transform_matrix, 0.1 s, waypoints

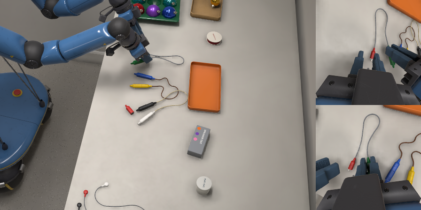R 726 30 40, 39 34 -86, 60 -80 -4, 12. L 679 107 56, 54 -19 -82, 13 -94 30, 26. Camera 949 -1210 1398, -8 60 -79, 97 22 7
right matrix: 0.699 0.601 0.388 0.726 0.499 -0.798 0.337 0.030 0.512 -0.042 -0.858 0.040; gripper: 0.012
left matrix: 0.831 0.133 0.540 0.679 0.273 -0.943 -0.189 0.107 0.484 0.305 -0.820 0.056; gripper: 0.026

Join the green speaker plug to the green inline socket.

right matrix: 0.666 0.633 0.393 0.726 0.544 -0.774 0.325 0.030 0.511 -0.003 -0.860 0.019; gripper: 0.000
left matrix: 0.836 0.126 0.535 0.681 0.242 -0.958 -0.153 0.110 0.493 0.257 -0.831 0.055
